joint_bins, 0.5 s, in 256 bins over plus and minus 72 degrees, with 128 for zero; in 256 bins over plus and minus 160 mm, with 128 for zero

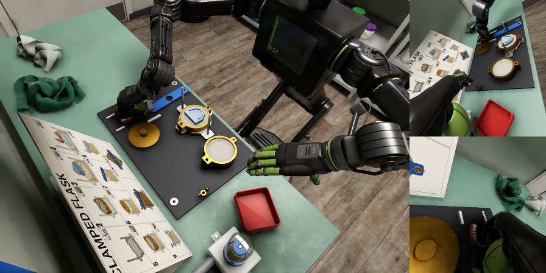R joints 92 29 -98 84 55 -89 99, 600 -193 906, -1 -1 -100, 74 -67 0, 3, tips 18 33 106, 18 59 108, 6 44 67, -10 41 60, -21 40 54. L joints 92 67 -66 98 110 -81 -24, 462 289 1076, 1 0 -100, -53 85 0, 96, tips 15 29 114, 21 -122 114, 4 -122 115, -12 -123 112, -29 -119 90. Torso joints 376. Base. Camera 815 365 1618, -41 -40 -82, -76 64 7

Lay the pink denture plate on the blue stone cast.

133 130 128 136 130 125 127 2 128 128 128 128 128 128 128 128 128 128 128 128 128 128 128 127 128 128 129 128 129 128 255 128 128 128 128 128 128 128 128 128 128 128 128 128 128 128 131 128 128 128
